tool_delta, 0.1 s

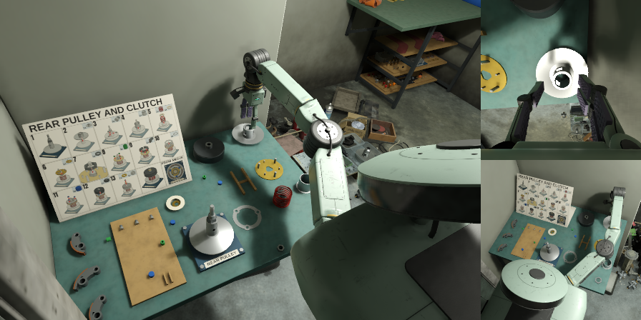R 91 760 985, 0 100 0, -37 0 93, 60. Base. Camera 1699, 5 71 71, 100 -7 0

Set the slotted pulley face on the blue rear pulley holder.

R499501508
